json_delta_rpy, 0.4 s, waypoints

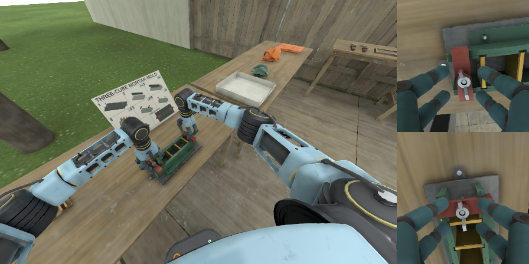R 593 -149 98, 0 -1 -100, -93 -37 1, 35, tips 19 -25 131, 19 25 131, -19 25 131, -19 -25 131. L 480 59 99, 1 0 -100, 36 -93 0, 35, tips 19 26 130, 19 -25 131, -19 -25 131, -19 26 131. Base. Camera 126 -28 641, 62 -24 -75, -36 -93 0

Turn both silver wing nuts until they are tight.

{"right": {"position": {"x": 1.7, "y": -1.4, "z": -0.2}, "rotation": {"roll": -0.1, "pitch": -0.2, "yaw": -0.8}, "grip": 0.14, "thumb": {"thumb_x": 0.0, "thumb_y": 10.8, "thumb_z": 0.0}, "index": {"index_x": 0.0, "index_y": -8.6, "index_z": 0.0}, "middle": {"middle_x": 0.0, "middle_y": -10.3, "middle_z": 0.0}, "ring": {"ring_x": 0.0, "ring_y": 8.6, "ring_z": 0.0}}, "left": {"position": {"x": -0.8, "y": -1.9, "z": -1.9}, "rotation": {"roll": 0.0, "pitch": 0.1, "yaw": -0.7}, "grip": 0.20, "thumb": {"thumb_x": 0.0, "thumb_y": -6.1, "thumb_z": 0.0}, "index": {"index_x": 0.0, "index_y": 6.9, "index_z": 0.0}, "middle": {"middle_x": 0.0, "middle_y": 6.4, "middle_z": 0.0}, "ring": {"ring_x": 0.0, "ring_y": -8.6, "ring_z": 0.0}}, "base": {"forward": 0.1, "left": 0.0, "turn_left": 0.0}}
